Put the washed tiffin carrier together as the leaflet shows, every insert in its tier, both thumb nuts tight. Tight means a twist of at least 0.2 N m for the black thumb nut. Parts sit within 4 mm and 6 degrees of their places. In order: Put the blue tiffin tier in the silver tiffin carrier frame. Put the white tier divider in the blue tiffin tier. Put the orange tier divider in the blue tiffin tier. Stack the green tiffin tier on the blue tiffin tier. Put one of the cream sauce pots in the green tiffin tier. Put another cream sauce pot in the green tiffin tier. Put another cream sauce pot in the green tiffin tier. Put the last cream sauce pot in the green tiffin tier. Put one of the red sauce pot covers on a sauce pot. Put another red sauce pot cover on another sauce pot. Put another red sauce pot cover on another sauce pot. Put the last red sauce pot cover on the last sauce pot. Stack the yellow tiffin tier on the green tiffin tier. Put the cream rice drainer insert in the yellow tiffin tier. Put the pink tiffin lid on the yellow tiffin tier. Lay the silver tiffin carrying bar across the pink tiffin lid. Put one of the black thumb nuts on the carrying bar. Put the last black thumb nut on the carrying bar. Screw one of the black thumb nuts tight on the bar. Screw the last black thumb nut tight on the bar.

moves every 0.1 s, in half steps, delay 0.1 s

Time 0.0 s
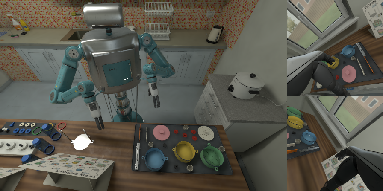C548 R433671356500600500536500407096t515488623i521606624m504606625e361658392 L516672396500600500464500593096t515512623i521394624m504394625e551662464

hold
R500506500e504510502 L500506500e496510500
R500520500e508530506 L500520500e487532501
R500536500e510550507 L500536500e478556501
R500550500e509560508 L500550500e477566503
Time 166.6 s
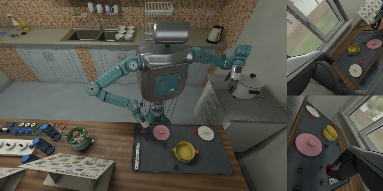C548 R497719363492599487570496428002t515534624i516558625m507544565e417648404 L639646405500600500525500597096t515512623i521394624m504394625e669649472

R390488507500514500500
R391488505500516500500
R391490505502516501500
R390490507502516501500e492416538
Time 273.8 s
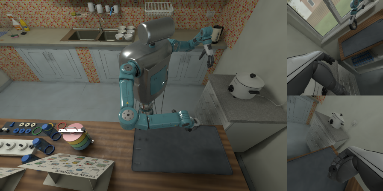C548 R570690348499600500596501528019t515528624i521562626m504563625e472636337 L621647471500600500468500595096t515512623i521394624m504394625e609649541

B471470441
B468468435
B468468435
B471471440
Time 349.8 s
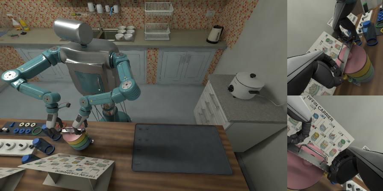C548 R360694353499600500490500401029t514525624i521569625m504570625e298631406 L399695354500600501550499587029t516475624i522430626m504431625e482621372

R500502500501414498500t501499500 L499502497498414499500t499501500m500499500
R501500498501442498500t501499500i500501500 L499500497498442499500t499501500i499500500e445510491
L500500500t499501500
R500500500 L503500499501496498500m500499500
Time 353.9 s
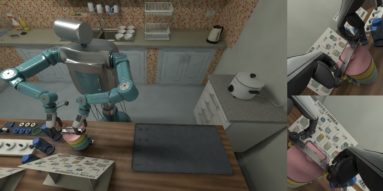C548 R360694353499600500504500400034t515522624i521571626m504572625e295630408 L399694354500600501537499593033t515477625i521429626m504429626e480622371

R499500497498468499500 L498498499498468499500
hold
R502500501 L503502499
hold
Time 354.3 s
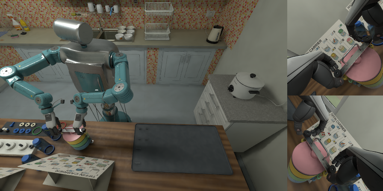C548 R360694353499600499526499403034t515522624i521571626m504572625e291628412 L399694353500600500516500599033t515477625i521429626m504429626e473624369

Rt500503500i500497500m500497500 Lt500496500i500504500m500504500
Rt500508500i500495500m500495500 Lt500494500i500506500m500506500
Rt500505500i500494500m500495500 Lt500494500i500506500m500506500
Rt500504500i500494500m500495500 Lt500495500i500506500m500506500
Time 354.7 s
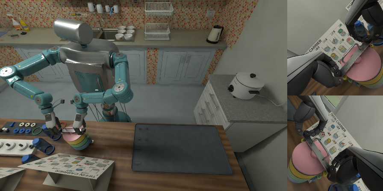C548 R360694353500600499526499403026t515527624i521567626m504568626e291628412 L399694353500600500516500599025t515473625i521433626m504433626e473624369

Rt500498500i500495500m500495500 Lt500498499i500503499m500501499
Rt500505499i500497499m500499499 Lt501492497i500507497m501503498
Rt501515496i499492497m500497498 Lt501485495i500511496m501504497
Rt502524492i499487495m500495497 Lt501483495i499512496m500505498
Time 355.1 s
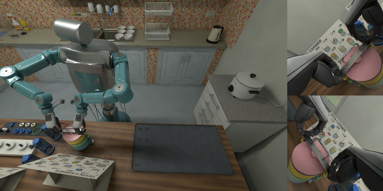C548 R360694353500600499525499403021t515528624i521563625m504563624e291628412 L399694353500600500516500599019t516470624i521435625m504436625e473624369

Rt503524492i499486495
R500502500503500499500t503524492i499484495m500494498 L500500500
R499502502503504499500 L501502498500504500500i500512496
R501502503503532499500 L502502501500532500500
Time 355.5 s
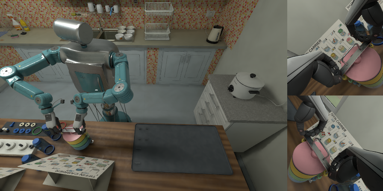C548 R360694353500600500525500403018t515530624i521563625m504562624e291628412 L399695353500600500516500599019t515469624i521435625m504436625e473624369

R501502503500564500500i499484494e531512474 L504500502500562500500
R502502501499580502500 L504500502500580500500t501482494i499514496m501505498
R501500498499584502500 L502500501500584500500t499480493i499516495m501505498e550472515
R499500497500584500500 L499500502502584501500t497479492i499518494m501506498
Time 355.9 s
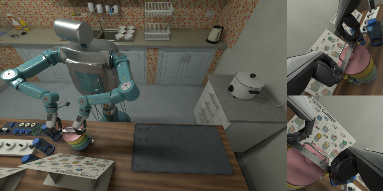C548 R360694353500600500482500402018t511530624i522562625m504564625e296630407 L399695353500600500557500582018t520468624i521434625m504437624e481622371

R497500497500578500500t510522492i498486495m500492497e562512464 L499500502502578501500t495480493i499519494
R496500498499550502500 L499498502502550501500
R498498499499520502500t513523492 L498498504502522501500t493480493m501505498
L497498503500506500500
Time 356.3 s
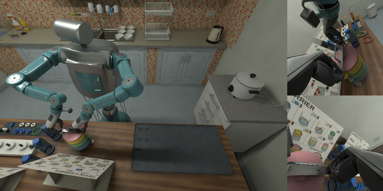C548 R360694353500600500441500419018t508529623i522562625m504563624e307633401 L399694353500600500586500551017t521468624i521433626m504438624e486616373

Lt492480492
Rt514524492
hold
Rt507513497i499493498m500497499 Lt496490497i500508498m500504499
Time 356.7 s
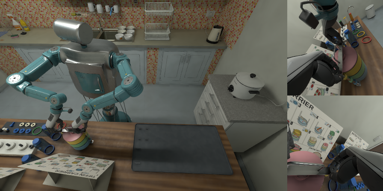C548 R360694353500600500441500419018t509529624i522562625m504562624e308633401 L399694353500600500587500550017t520468624i521436625m504436625e486616373

Rt499500500i500499500m500501500 Lt501500500i500499500m500501500
Rt500499500i500501500 Lt501501500m500499500
Rt500499500i500502500m500502500 L501500503t500501500i500498500
R500500500t501499500i500502500m500502500 Lt499502500i500498500m500498500
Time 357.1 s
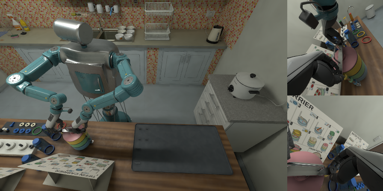C548 R360694353500600500441500419021t508527624i522563625m504563624e308633401 L399694353500600500587500550021t521470624i521434626m503435625e486615373

Rt501498500i500503500m500503500 Lt499503500i500498500m500497500
Rt504495500i500506500m500505500 Lt497506500i500496500m501494500
Rt505496500m500505501 Lt496505500
Rt505498500i499504500 Lt496504500
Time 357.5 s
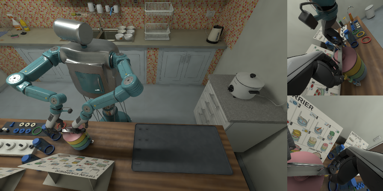C548 R360694353500600500441499419029t510524624i522568625m504568624e308633401 L399694353500600500587500550029t519474624i521430626m504430625e486615373

hold
R499502502500484500500m500501500 L500502500500482500500
R501504503501452498500 L498502499500452500500
R498502504501428498500t501500501 L498502499500430500500
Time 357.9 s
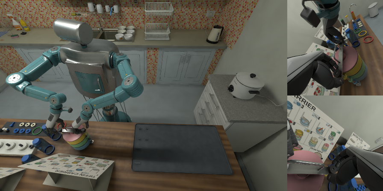C548 R360695353500600500448500415033t514523624i521571625m504570625e307633401 L399695353500600501582499557033t516477624i521429626m504428625e486616373

R498500504500420500500 L496500498498420499500e464526487
R498500504500420500500 L496500498498418499500
R499500502501420498500e454478536 L496500498498418499500
R498500499501438498500 L499500497500436500500t499500500
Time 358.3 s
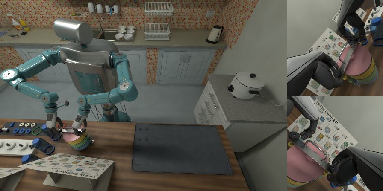C548 R360695354500600500502500400033t515522625i521571625m504571625e295631408 L399695353500600500538500592033t516477624i521429626m504428625e480622371

R499498497500468500500 L501500498500468500500
L502502501
hold
hold
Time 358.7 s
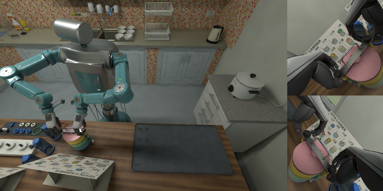C548 R360695353500600500524501403033t515523625i521571625m504571625e291628412 L399695353500600501517499598033t515477624i521429626m504428625e473625369

Rt500504500i500498500m501497500 Lt500498500i500504500m500503500
Rt500506500i500495500m501495500 Lt500493500i500506500m500508500
Rt500506500m500495500 Lt500491500i500506500m500505500
Rt500506500i500495500m500495500 Lt500497501i500506500m500505500
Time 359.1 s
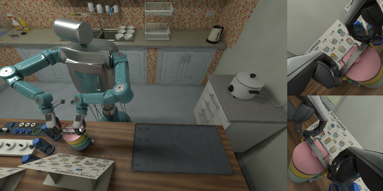C548 R360695353500600501524501403024t515528625i521567625m504566625e291628412 L399695353500600501518499598023t515472624i521434626m504434625e473625369

Ri500499500m500495500 Lt500501500i500502500m500501500
Rt501508497i500495498m500498499 Lt501492498i499507498m500503499
Rt502517494i500489497m500496498 Lt502482494i499512496m500506498
Rt503525491i499484495m500494497 Lt502476491i499515494m500508496
R500500500t502523491 Lt502478492m500507497
Rt503523492i499484495m500492497 Lt502477492i499517494m500509497
R500502500500506500500 L502496501498506499500
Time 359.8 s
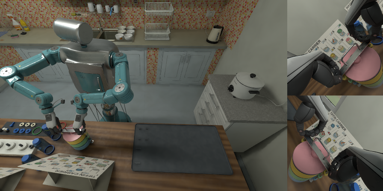C548 R360695353500600501524501403019t515531624i521565625m504564625e291628412 L399695353500600501518499598018t516470624i521436625m504436625e473625369

R500500500500532500500 L502496501500532500500e526486505
R502500501500562500500 L504498502500562500500t501477492m501508497
R503498499500578500500 L504498502502578501500
R501498498499582502500e556514461 L504496502502582501500e553474514
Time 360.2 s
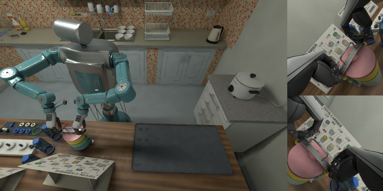C548 R360695353500600501495501400018t511531624i522564625m503563625e297631407 L399695353501600500545500589017t519469624i521436625m504437625e481622371

R500498496499582502500t509524491 L504498502502582501500t495479492i499518494
R495498496499576502500 L501498503501578503500
R495496498499550502500t511524492i498489496 L499496502501552503500t492481493i499520493m501505498
R495496498499522502500 Lt490482493i499519494
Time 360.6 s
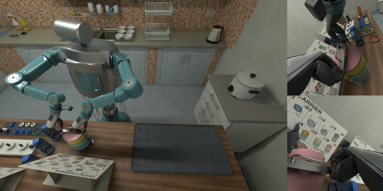C548 R360695353500600500444500417017t508530623i522560624m504565625e308634401 L399695353500600500585500553016t523467623i521434626m504439625e486617373

Rt515524492i498491497 Lt488483493i500519494m501504498
hold
Rt516523492i499493497 Lt487484493i500520493
Rt508512497i499496498m500496498 Lt494492497i499510497m500502499
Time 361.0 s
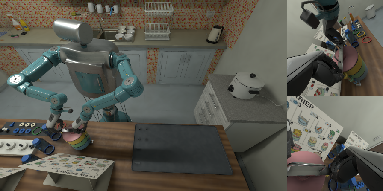C548 R360695353500600500441500420018t508530624i522561625m504565625e308634401 L399694353500600501586500550016t522467623i521433626m504439625e486616373

Rt499500500i500499500m500500501 Lt501500500i499500500m500501500
Rt499499500i500501500m500501500 Lt501500500i500499500m500499500
R498498499t500499500i500501500m500502500 L498498504t500501500i500499500m500499500
Rt501499500i500502500m500503500 Lt499502500i500498500m500498500
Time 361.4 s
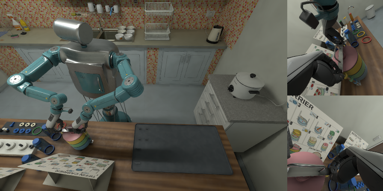C548 R360694353500600500440500420022t507527624i522562625m504565625e308634401 L399694353500600501587500550020t523469624i521431626m503438625e486616373

Rt501499500i500503500m500503500 Lt499503500i500498500m500497500
Rt504496500i500506500m500503500 Lt496506500i500498499m501493499
Rt506497500m500501500 Lt495505501i500500499m501493500
Rt505499500i499503501 Lt495503500m501496500
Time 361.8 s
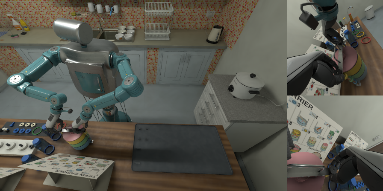C548 R360694353500600500440500420027t509525624i522565625m503569625e308634401 L399694353500600501587500549026t522472624i521429626m503434625e486616373

Rt504501500i499501501 Lt496501501m500500501
R500494500m501500500 L500494500i501501500e496486500
R500484500 L500482500t498500500e499482502
R499468506e494478499 L504468506e508476506
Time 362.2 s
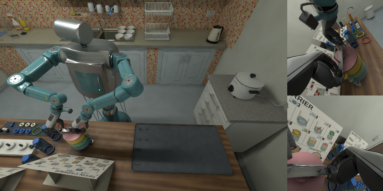C548 R360694353500600500440500420030t514524624i521569626m504569625e308634401 L399694353500600501587500549030t516476625i521430625m504430626e486615373

R496454518e488472503 L512454516
R493442541e476464509 L524442535
R490440568e469466515 L537440555
R487440584500500500500e466444518 L546442570
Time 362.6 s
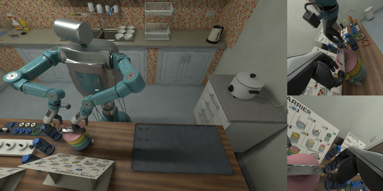C548 R359684359500600500440500420029t515525624i521569626m504569625e304627402 L403683358500600501587500549030t515475624i521430625m504431626e493607378

R485440589e474418519 L550440576
R485448583e480414520 L546448570
R488456567 L537456555
R492472542e496450514 L524474535
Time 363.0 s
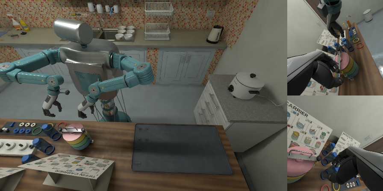C548 R356672376500600499441499420029t515525624i521569626m504569625e299612406 L412672373500600500587500549030t515475624i522430625m504431626e505603387

R496488518e501466507 L511488516
hold
hold
hold
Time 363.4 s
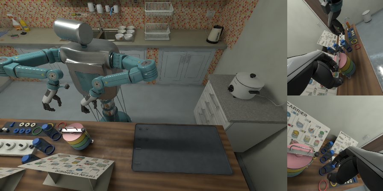C548 R355669380500600499440499420029t515525624i521569626m504569625e299608407 L414669376500600501587500549030t515475624i522430625m504431626e507602388

hold
hold
hold
hold
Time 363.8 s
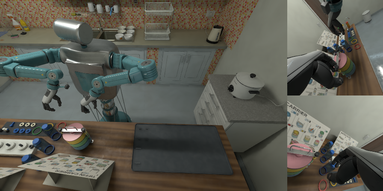C548 R355669380500600500440499420029t515525624i521569626m504569625e299608407 L414669376500600501587500549030t515475624i522430625m504431626e506602388

hold
hold
hold
hold
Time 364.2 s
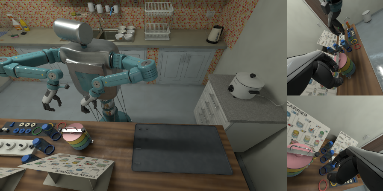C548 R355669380500600500440499420029t515525624i521569626m504569625e299608407 L414669376500600501587500549030t515475624i522430625m504431626e506602388

hold
hold
hold
hold
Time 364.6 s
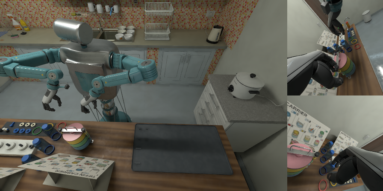C548 R355669380500600500440499420029t515525624i521569626m504569625e299608407 L414669376500600501587500549030t515475624i521430625m504431626e506602388

done
